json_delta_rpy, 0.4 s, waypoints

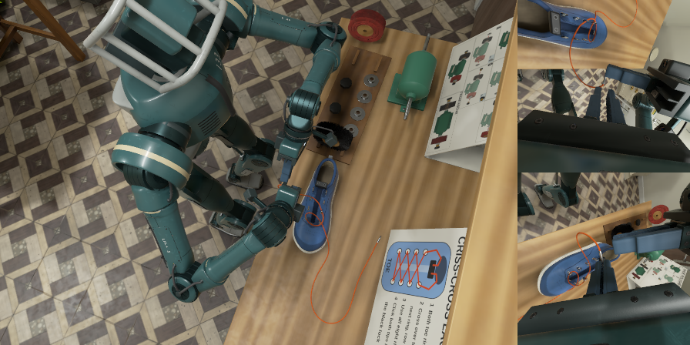R 370 -134 216, 6 67 -74, 6 74 67, 2. L 337 -104 238, -5 -61 -79, -4 -79 61, 11. Base. Camera 471 -415 1252, -19 28 -94, 94 32 -10

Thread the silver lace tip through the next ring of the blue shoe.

{"right": {"position": {"x": -0.1, "y": -0.4, "z": 0.4}, "grip": 0.00}, "left": {"position": {"x": -0.1, "y": 0.4, "z": 0.6}, "rotation": {"roll": -0.1, "pitch": -0.3, "yaw": -0.2}}, "base": {"forward": -0.6, "left": 0.0, "turn_left": 0.0}}
